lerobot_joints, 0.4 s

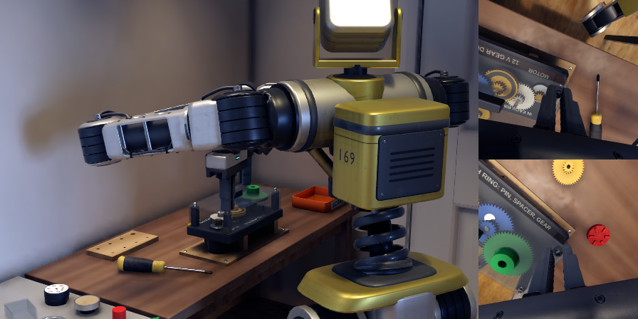R joints 83 10 -86 68 -98 90 154, 515 -22 127, 1 0 -100, 99 -10 1, 13. L joints 74 39 -80 124 -100 96 122, 337 111 128, 0 0 -100, -63 78 0, 8. Torso joints 378. Base. Camera -1038 776 600, 87 -44 -24, -45 -89 0
{"right_j1.pos": 82.9, "right_j2.pos": 10.2, "right_j3.pos": -85.7, "right_j4.pos": 68.5, "right_j5.pos": -97.8, "right_j6.pos": 90.1, "right_j7.pos": 153.9, "right_grip.pos": 12, "left_j1.pos": 74.0, "left_j2.pos": 39.0, "left_j3.pos": -80.2, "left_j4.pos": 124.1, "left_j5.pos": -100.3, "left_j6.pos": 96.3, "left_j7.pos": 122.3, "left_grip.pos": 7, "t1.pos": 377.7, "forward.pos": 0.0, "left.pos": 0.0, "turn_left.pos": 0.0}

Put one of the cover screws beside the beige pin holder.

{"right_j1.pos": 82.9, "right_j2.pos": 10.2, "right_j3.pos": -85.7, "right_j4.pos": 68.4, "right_j5.pos": -97.8, "right_j6.pos": 90.1, "right_j7.pos": 153.9, "right_grip.pos": 12, "left_j1.pos": 73.5, "left_j2.pos": 38.9, "left_j3.pos": -79.4, "left_j4.pos": 124.1, "left_j5.pos": -100.6, "left_j6.pos": 97.1, "left_j7.pos": 152.1, "left_grip.pos": 0, "t1.pos": 378.0, "forward.pos": 0.0, "left.pos": 0.0, "turn_left.pos": 0.0}
